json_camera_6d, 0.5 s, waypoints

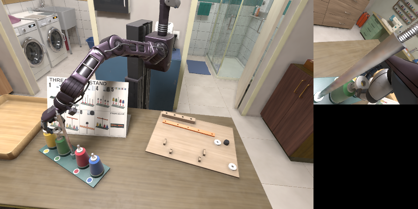R -407 101 657, -9 78 62, -93 15 -33, 25, tips 13 18 105, 20 56 105, 6 57 105, -8 36 47, -19 35 42. Base. Camera 1516, 7 -79 -61
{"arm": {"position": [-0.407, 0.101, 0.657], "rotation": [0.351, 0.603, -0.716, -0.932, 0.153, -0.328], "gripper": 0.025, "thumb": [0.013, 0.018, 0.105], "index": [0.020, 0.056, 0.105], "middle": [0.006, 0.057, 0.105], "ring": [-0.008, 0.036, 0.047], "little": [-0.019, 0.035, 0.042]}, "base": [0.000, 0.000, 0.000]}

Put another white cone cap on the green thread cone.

{"arm": {"position": [-0.409, 0.102, 0.655], "rotation": [0.355, 0.603, -0.715, -0.930, 0.148, -0.337], "gripper": 0.011, "thumb": [0.014, 0.037, 0.100], "index": [0.019, 0.046, 0.102], "middle": [0.005, 0.048, 0.101], "ring": [-0.008, 0.035, 0.047], "little": [-0.018, 0.035, 0.042]}, "base": [0.000, 0.000, 0.000]}
